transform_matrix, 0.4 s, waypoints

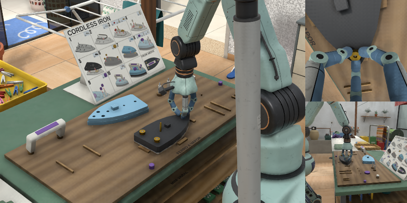R 358 -113 64, 1 0 -100, 72 -69 1, 13, tips 0 -16 146, 12 6 146, -13 7 146. Base. Camera -476 990 912, 57 -65 -50, -75 -66 0
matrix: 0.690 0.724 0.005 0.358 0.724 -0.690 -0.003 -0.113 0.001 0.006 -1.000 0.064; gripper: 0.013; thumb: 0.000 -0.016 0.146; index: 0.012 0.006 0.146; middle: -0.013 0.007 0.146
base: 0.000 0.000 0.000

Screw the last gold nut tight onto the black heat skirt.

matrix: 0.996 -0.091 -0.001 0.358 -0.091 -0.996 -0.003 -0.113 -0.001 0.003 -1.000 0.062; gripper: 0.000; thumb: 0.000 -0.002 0.140; index: -0.002 -0.004 0.137; middle: 0.000 -0.004 0.138
